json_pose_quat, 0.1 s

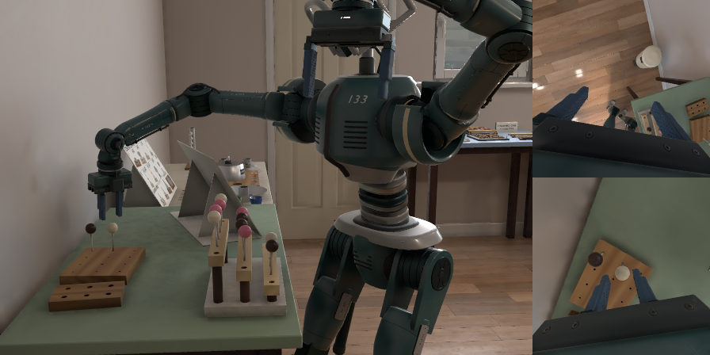R 499 -516 136, 1 -14 -99, -100 -8 0, 40. L 451 352 508, 20 8 -98, 42 -91 1, 110. Base. Camera 1102 1010 567, -59 -78 -21, -80 60 -2
{"right": {"position": [0.499, -0.516, 0.136], "rotation": [0.047, 0.734, -0.676, 0.050], "gripper": 0.040}, "left": {"position": [0.451, 0.352, 0.508], "rotation": [0.019, -0.971, -0.216, -0.106], "gripper": 0.110}, "base": [0.000, 0.000, 0.000]}

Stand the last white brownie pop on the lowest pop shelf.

{"right": {"position": [0.498, -0.515, 0.125]}}
